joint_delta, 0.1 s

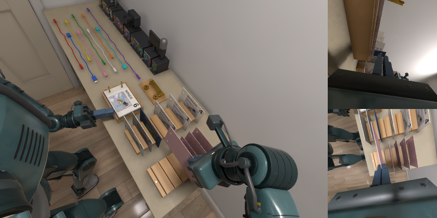R joints 88 75 -83 118 -74 81 -39, 383 -261 239, 1 34 -94, 99 -13 -3, 1. L joints -5 45 -66 113 74 49 -146, 327 86 76, 89 -45 11, -10 5 99, 6. Torso joints 433. Base. Camera 209 -249 665, 43 31 -85, 74 -65 14

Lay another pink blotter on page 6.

R534420474477540514568499 L515497486470407558542520 B500500500
